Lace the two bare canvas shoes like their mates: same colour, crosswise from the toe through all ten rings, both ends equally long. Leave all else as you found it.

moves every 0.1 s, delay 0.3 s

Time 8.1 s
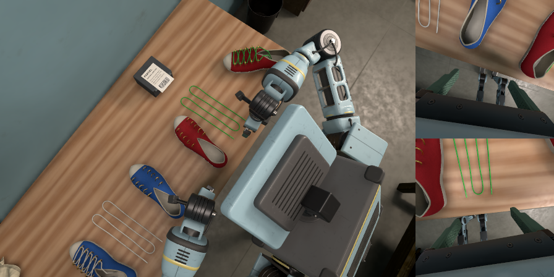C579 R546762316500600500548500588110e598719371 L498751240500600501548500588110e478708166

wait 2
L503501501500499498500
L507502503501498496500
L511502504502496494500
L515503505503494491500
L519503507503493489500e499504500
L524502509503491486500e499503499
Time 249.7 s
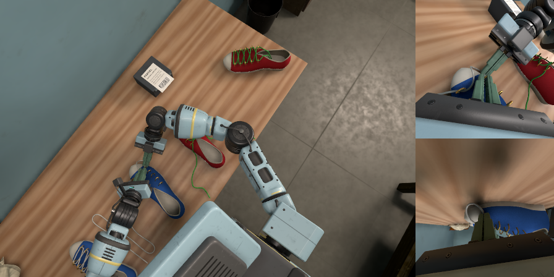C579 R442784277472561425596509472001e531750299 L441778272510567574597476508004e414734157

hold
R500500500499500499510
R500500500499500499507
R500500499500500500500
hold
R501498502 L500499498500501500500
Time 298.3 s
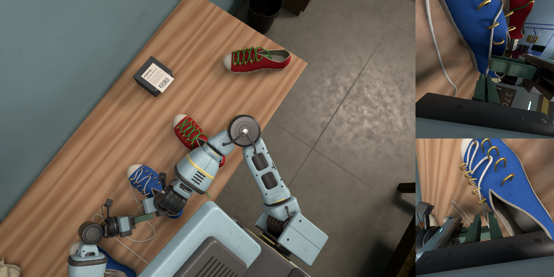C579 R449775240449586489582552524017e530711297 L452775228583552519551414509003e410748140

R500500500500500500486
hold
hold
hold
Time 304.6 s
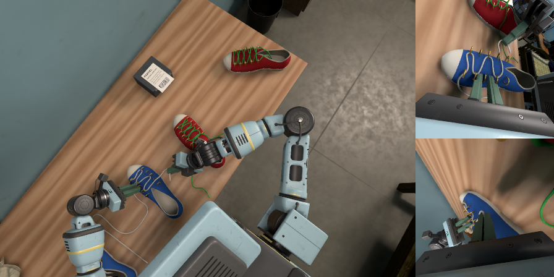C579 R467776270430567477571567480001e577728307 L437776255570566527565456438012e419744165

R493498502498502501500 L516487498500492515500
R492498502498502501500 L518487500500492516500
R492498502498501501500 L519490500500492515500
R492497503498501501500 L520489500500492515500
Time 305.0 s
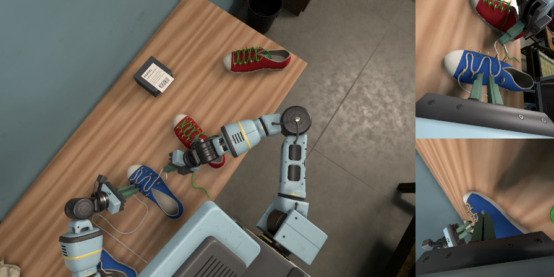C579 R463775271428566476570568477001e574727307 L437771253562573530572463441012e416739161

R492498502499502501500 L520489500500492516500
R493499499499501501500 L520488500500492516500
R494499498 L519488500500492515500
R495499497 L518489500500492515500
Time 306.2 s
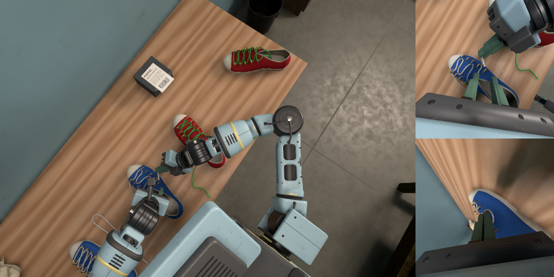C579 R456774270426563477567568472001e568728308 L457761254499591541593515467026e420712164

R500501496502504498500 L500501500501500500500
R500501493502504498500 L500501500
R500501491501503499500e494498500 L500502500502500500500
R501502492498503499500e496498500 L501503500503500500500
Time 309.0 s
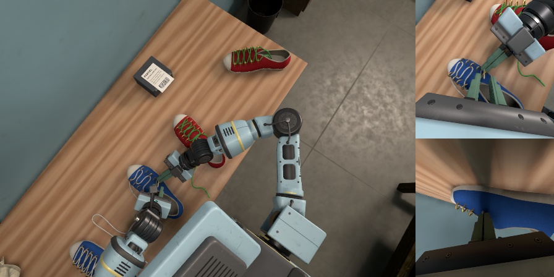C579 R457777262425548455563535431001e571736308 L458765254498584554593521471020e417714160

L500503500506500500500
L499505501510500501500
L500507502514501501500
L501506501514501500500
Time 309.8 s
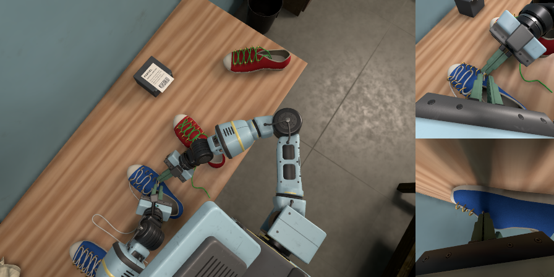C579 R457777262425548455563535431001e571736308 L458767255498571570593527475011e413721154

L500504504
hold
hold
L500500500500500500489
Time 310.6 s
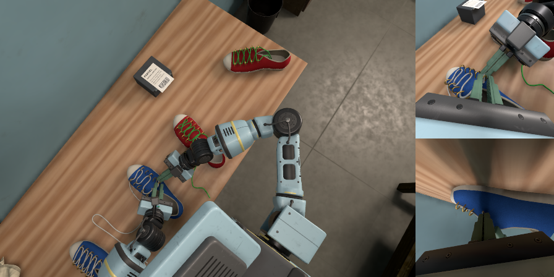C579 R457777262425548455563535431001e571736308 L458770257498566575593529477005e413727154

hold
R500499500500500500510
R500499500500500500507
hold
hold
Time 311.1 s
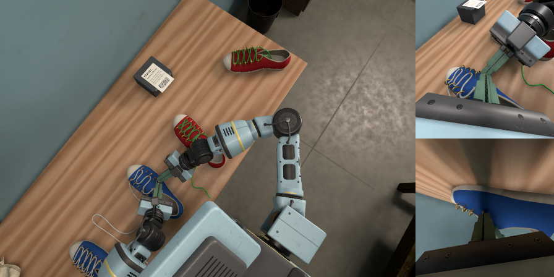C579 R458777262425548455563535431001e571736308 L458770257498566575593529477003e413727154

R503499502 L501499500499499500500
R507496504 L501498499498498501500
R509494505500498499500 L501497497495495503500
R509491503500495499500 L502495495491492505500e511478518
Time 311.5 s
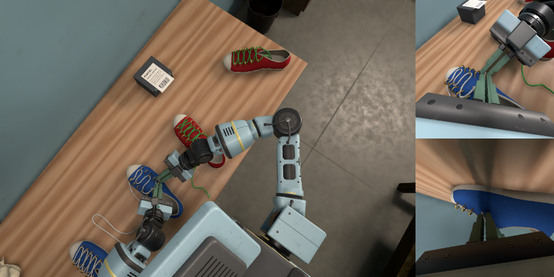C579 R458776262425548455563535431006e571736308 L458770257498566575593529477003e413727154

R506489499500492499512 L502494495489490506500
R502487494500487499500 L502494495489490505500
R499486491500484498500 L501491493492495503500
R499486490500484498500e481499501 L500486490496502499500
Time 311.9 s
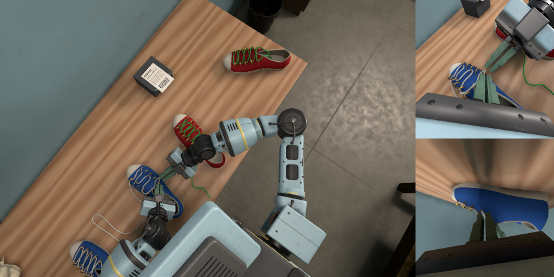C579 R461773263427549452567534434007e575736307 L458768255487572568593532483003e415721158

R499487490500485499500e483497501 L499485489498507496500
R499489492500488499500 L498487492499510496500
R498494493500492499500 L498491496500509496500
R496500493500496500500 L498495498500506497500
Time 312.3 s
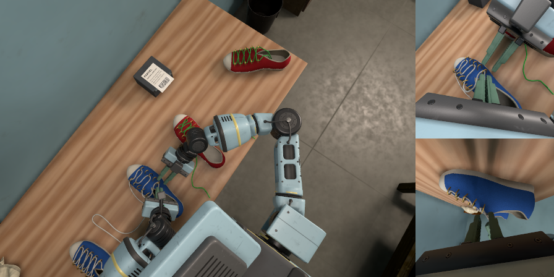C579 R461767260442551436581533452018e569737308 L459763252484578560593532483003e418714161

R496503495 L499497498500503498500
hold
hold
hold
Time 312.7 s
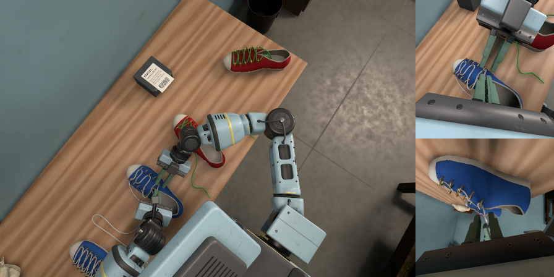C579 R460765256449551431586532461018e564737308 L458760250495579560592528472003e415714155

R499501499500502500496
R498502497499505500500
R497503495498507500500
R496504494498507500500
R497503495499506500500
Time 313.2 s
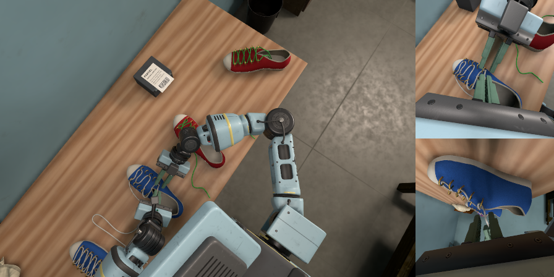C579 R460766256449551431586532460018e563737308 L458760250495579561592527472003e415714154

R498501497499504500500
hold
R500501500500501500500
R500501500500500500486
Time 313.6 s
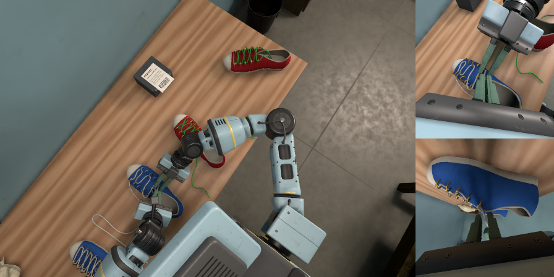C579 R458767254441549436581531450014e564737308 L458760250495579560592527472003e415714154

R500500500500500500500
hold
hold
hold
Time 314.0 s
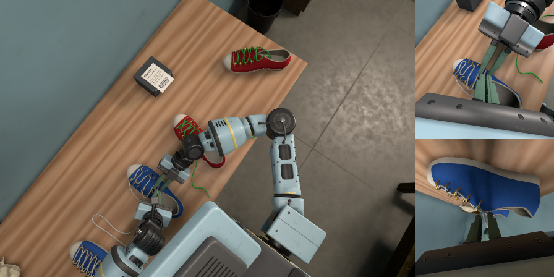C579 R458767254440549436580531449008e564737308 L458760250495579560592527472003e415714154

hold
L500500500500500500510
L500500500500500500507
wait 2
L500497498
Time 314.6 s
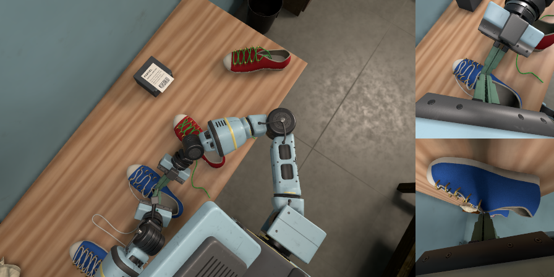C579 R458767254440549436580531448001e565737308 L458760250495579560592527472008e415714154

L500492494
R500500500501499500500 L497491493499502498500
R500500501502497501500 L493495495498504494500
R501501502505494501500 L488502498497506490503
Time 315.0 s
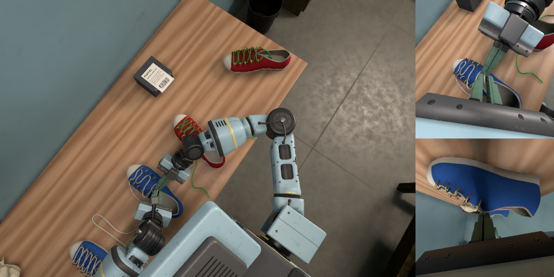C579 R458767254440549436580531448001e565737308 L458759249495580560592527472009e414714154

R503502502508491502500 L484509502496507487500
R503501502509488503500 L482513505495508486500
R503501503510487503500 L482514505495509486500
R503501504510487502500 L482513505496508486500
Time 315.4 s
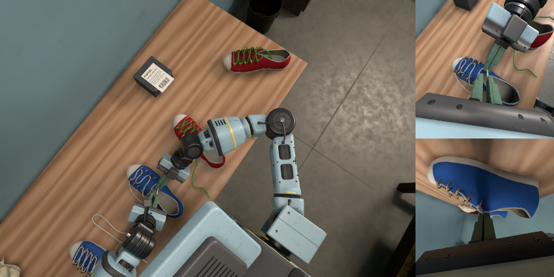C579 R458767254443551436582533454001e564737308 L455757247505581558592518466011e412716149

R503501503510487502500 L482513505496508486500
R503501503509489503500 L482513505496508486500
R503501503508491503500e494494500 L483513505495508486500e505518514
R502501502506493501500 L483513505495509486500e507516518
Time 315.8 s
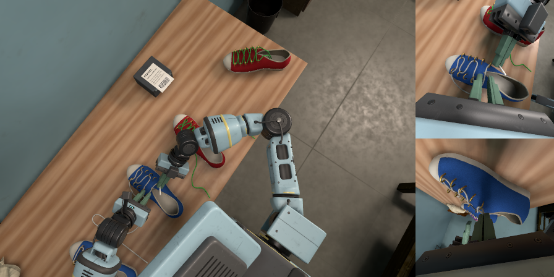C579 R460768255452557434587542473001e560736308 L448762249527582551589498455012e410727148

R501500501504495501500 L483512506496509487500
L484512505496507488500
R500500500 L486510504497506489500
L493510504498504492500
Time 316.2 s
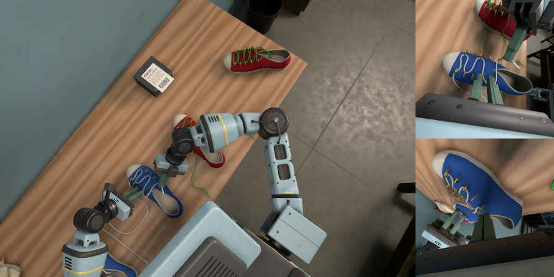C579 R461768257461565435588547494001e557735308 L440768251554575538578473444012e412736153

L502510504499502497500
L507510504
L508508503
L505505502
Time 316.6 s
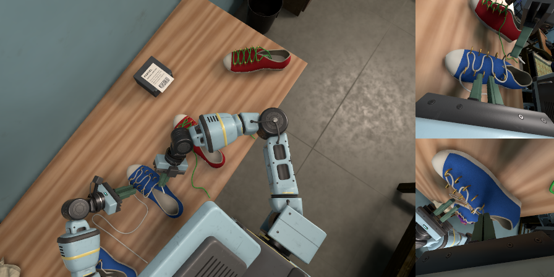C579 R461769257462566435588548496001e557735308 L434773254569566529566458438012e417741163

L502502501500500500500
hold
hold
L500500500500500500488
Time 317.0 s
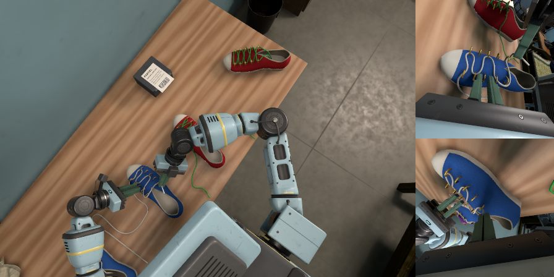C579 R461768257462566435588548496001e557735308 L437776255569566528566457438012e418743164

hold
hold
hold
R504499502501498500500 L500500500500500500500
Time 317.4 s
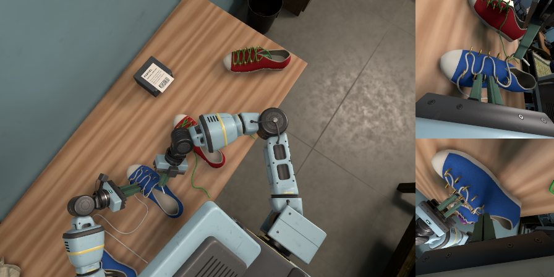C579 R461769257462566435588548496001e557735308 L437776255569566528566457438007e418744164

R511497504503496500500
R518495508505494501500
R525494511507492502500
R529494512507491502500
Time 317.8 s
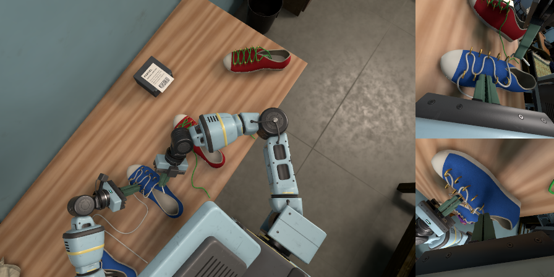C579 R461769257462566435588548497001e557735308 L437776255570566528566457438003e418744165

R531493513507490502500
R532493513508490502500e522491499
R533494513509490502500
R535496514509489502500
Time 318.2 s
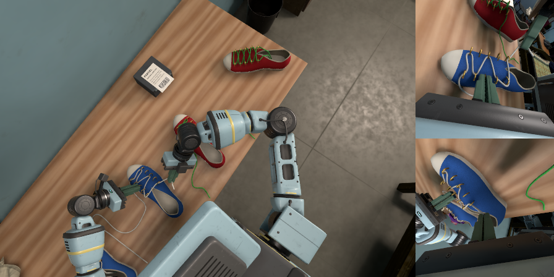C579 R472766261468571437586550512001e564733308 L438776255570566528566457438003e418744165

R537497515509488502500
R536496514509488502500
R532496513508490502500
R525498510506492501500
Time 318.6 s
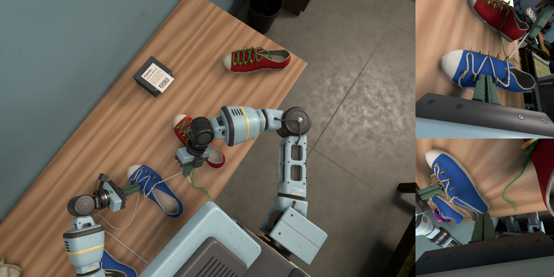C579 R484764266474577441582550529001e575730307 L438776255570566528566457438003e419743165

R517499507504494500500
R509499503503497500500
R504500501
R501500500
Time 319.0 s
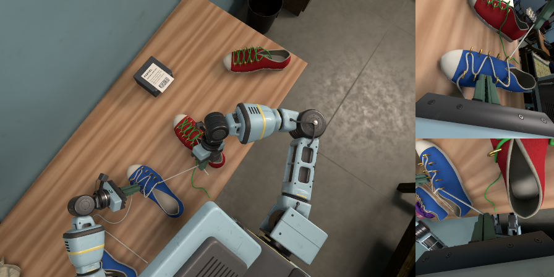C579 R500762272480583448573548549001e586730305 L438776255570566528566457438003e419743165

hold
hold
R499500500 L499499500500500500510
R494501498 L499499500500500500509
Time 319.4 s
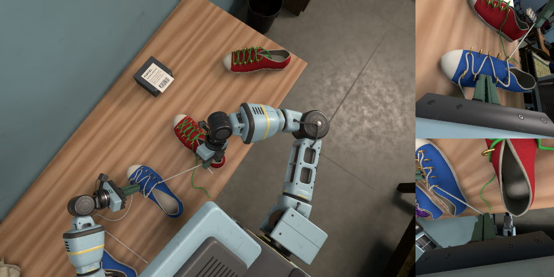C579 R503762273482584449571547552001e588730305 L437776255570566528566457439003e419743165

R487503496 L499499500
R481505494 L495494497501500501500
R479506493 L492488494502500502514
R483504494e483497503 L501482490504501506500
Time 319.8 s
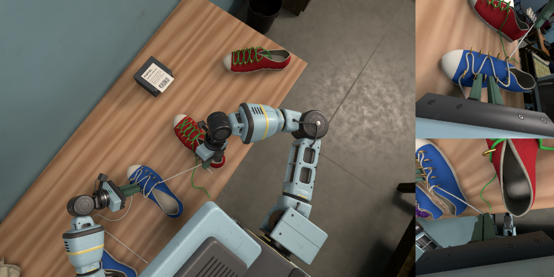C579 R502762273482584449571547552001e587730305 L437776255570566528566456439012e419743165

R489502496 L514479486507501511500
R495501498 L519480484508501513500
L518483486507501511500e488484473
L514488491505500508500e493487484
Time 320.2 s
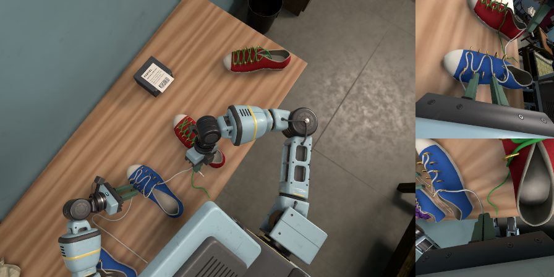C579 R493765270482584449571546552001e578730307 L436772252567568530567462437026e416741161

L509492494503500505500e496493489
L504495497
hold
hold
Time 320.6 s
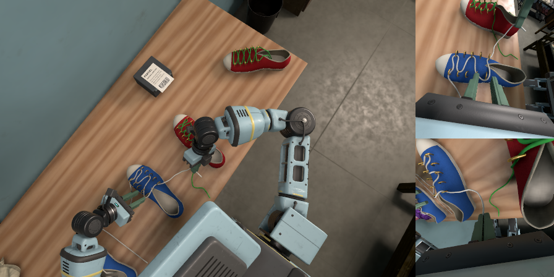C579 R492765270482584449571547552001e577730307 L443765246555575537572480434026e411735149

hold
L501500500498499500485
L501501501496496500500
L502501502492493500500
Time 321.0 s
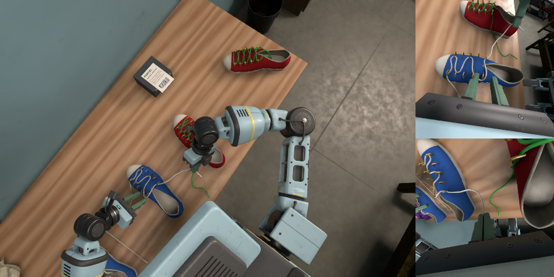C579 R492765270482584450571547552001e577730307 L444763246553576538572483433026e410734148

L503501502488490500500
L503501503486489500500
L503501503486489500500
L503501503486489500500
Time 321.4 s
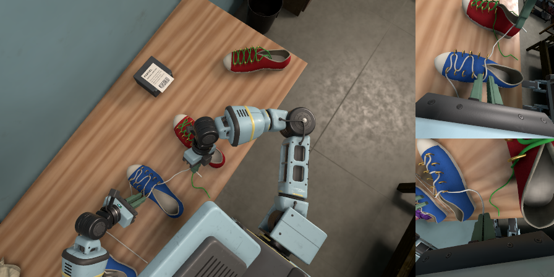C579 R492765270482584450571547552001e577730307 L445764246551578536576478439011e411732150

L503501502486488500500
L503501502486488500500
L503501503487489500500
L503501503486489500500
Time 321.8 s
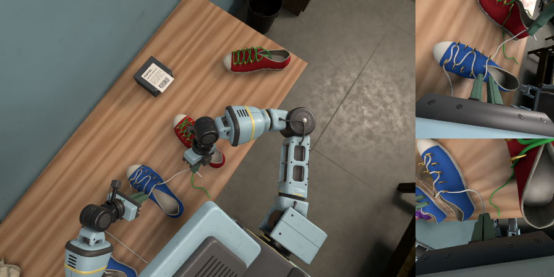C579 R492765270482584450571547552001e577730307 L446764247546585527585467459011e413727156

L503501502486488500500e510488515
L503501502486488500500
L504501502486489499500
L504501503486489499500
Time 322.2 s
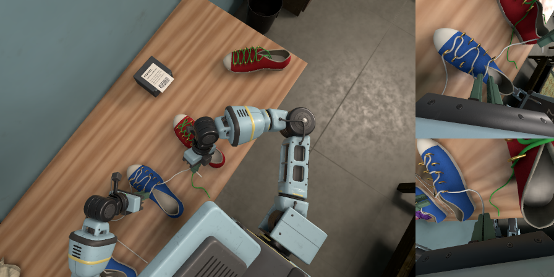C579 R492765270482584450571547552001e577730307 L447765248542589517590462479011e417723163

L503501503487489500500
L503501502488490500500
L503501502489491500500
L503504501492493500500
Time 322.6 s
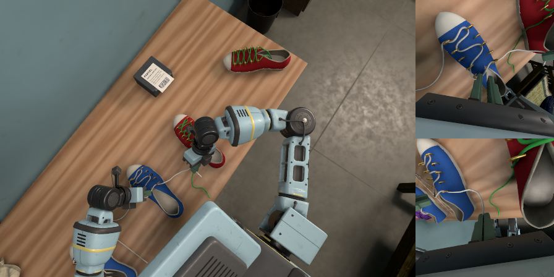C579 R492765270482584450571547552001e577730307 L449765249541591503591459508011e422719170

L504507500495496500500
L504509500497498500500
L504508500
L502505500
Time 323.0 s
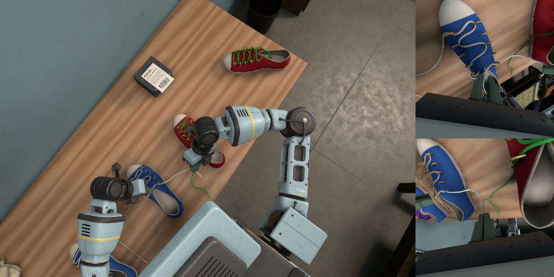C579 R492765270482584450571547552001e577730307 L450766250540591494589462527011e427719176

hold
hold
hold
L501501500
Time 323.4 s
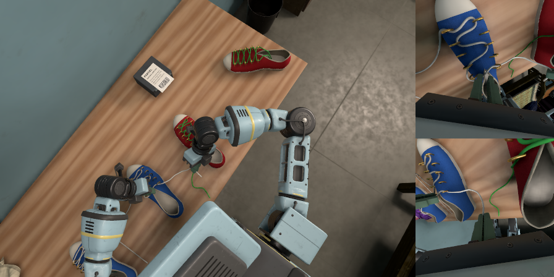C579 R492765270482584450571547552001e577730307 L452769250541591492588463529011e427721177

L501502500
L501503499
L502504499
L502504500
L500500500
